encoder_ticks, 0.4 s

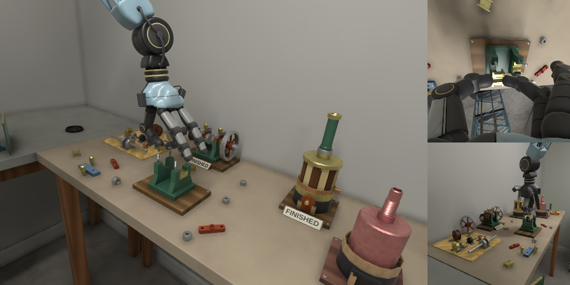R joints -31 36 -47 122 27 35 69, 584 -117 990, -3 -18 -98, -19 -97 18, 15, tips 0 -22 158, 30 106 171, 0 16 160, -30 107 170. Torso joints 568. Base. Camera 68 -464 1253, 87 35 -36, 40 -91 9
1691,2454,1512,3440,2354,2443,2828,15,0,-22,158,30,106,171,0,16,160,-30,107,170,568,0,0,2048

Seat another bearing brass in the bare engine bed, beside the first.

1707,2461,1528,3441,2367,2432,2817,0,0,-19,156,30,100,174,0,11,157,-30,102,173,568,0,0,2048
